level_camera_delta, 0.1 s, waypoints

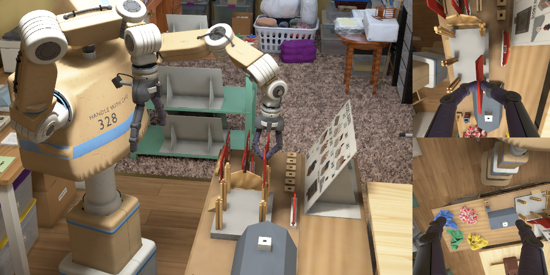R -149 646 1270, 0 100 0, 40 0 92, 126, tips 0 -74 146, 0 74 147. L 179 912 1626, -6 100 1, 99 6 -15, 0, tips 0 5 145, 0 -10 146. Base. Camera 1181, -1 46 89, 100 1 0

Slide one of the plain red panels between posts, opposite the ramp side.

R500500499500500500500 L498500478500499500500t500480487i500532481 B500500500
